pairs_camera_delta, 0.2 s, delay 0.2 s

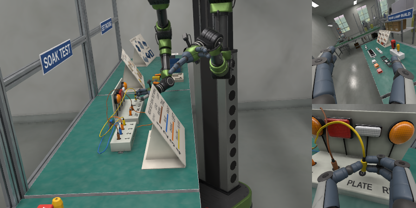R -133 -43 2210, -96 28 -1, -14 -44 89, 5, tips 0 -11 128, 12 12 130, -12 11 130. L 119 -150 1267, -22 40 -89, -83 40 39, 126, tips 0 75 145, 12 -74 147, -12 -74 147. Base. Camera 1556, -9 -94 -32

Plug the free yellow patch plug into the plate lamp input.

R: position x=-16 y=+17 z=+2 rotation rx=+0.6 ry=+9.0 rz=+1.4 grip=-5 thumb thumb_x=+0 thumb_y=+13 thumb_z=-6 index index_x=+0 index_y=-15 index_z=-11 middle middle_x=+0 middle_y=-16 middle_z=-12 | L: position x=+0 y=+0 z=+0 | base forward=+0 left=+0 turn_left=+0.0
